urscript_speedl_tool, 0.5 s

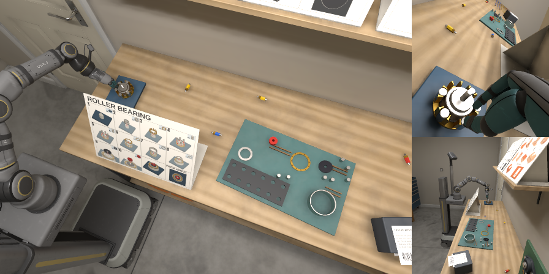R -443 916 605, 8 99 14, 82 1 -57, 8, tips 13 24 105, 13 51 106, 5 38 55. Base. Camera 1871, -5 93 36, 100 5 0

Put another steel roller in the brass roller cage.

speedl(in_tool([0.059, 0.126, -0.104, 0.16, 0.01, -0.99]), a=5)
rq_move(213)
set_thumb([0.000, -0.001, 0.000])
set_index([-0.002, 0.006, 0.000])
set_middle([0.000, -0.004, 0.009])
set_base([0.000, 0.000, 0.000])
